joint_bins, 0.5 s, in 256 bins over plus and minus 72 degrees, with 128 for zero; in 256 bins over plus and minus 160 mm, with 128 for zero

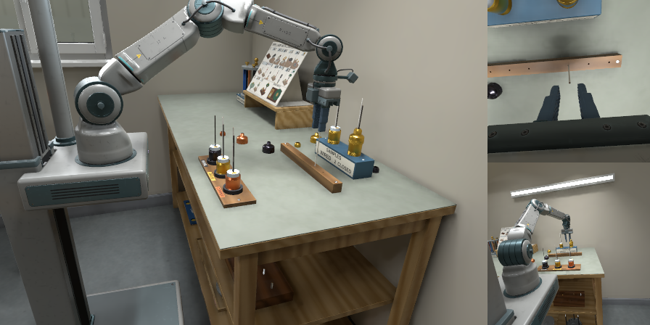R joints -13 50 -41 69 32 73 -30, 682 -88 163, -1 1 -100, 6 -100 -1, 26. Torso joints 551. Base. Camera 215 -931 432, 25 89 -39, 97 -26 2

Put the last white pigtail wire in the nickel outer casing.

129 129 129 128 128 127 128 59 128 128 128 128
